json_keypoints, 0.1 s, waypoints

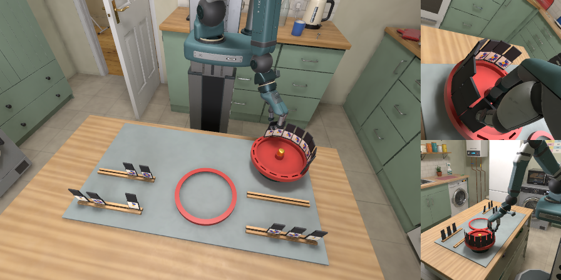R 369 304 957, -3 3 -100, 78 63 0, 2, tips 16 38 124, 21 56 126, 5 54 125. Base. Camera 1002 129 1479, -69 -7 -72, -15 99 5
{"arm": {"points": [372.3, 299.8, 1077.2, 360.6, 296.9, 957.4, 377.6, 310.7, 957.4], "thumb": [15.9, 37.9, 124.1], "index": [21.0, 56.1, 125.9], "middle": [4.5, 53.5, 125.0]}, "base": [0.0, 0.0, 0.000]}

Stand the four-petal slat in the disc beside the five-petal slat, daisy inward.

{"arm": {"points": [371.9, 299.8, 1077.2, 352.6, 290.9, 957.3, 384.5, 316.8, 957.3], "thumb": [14.8, 28.4, 124.1], "index": [21.1, 65.6, 124.8], "middle": [4.5, 64.1, 125.0]}, "base": [0.2, 0.0, 0.000]}
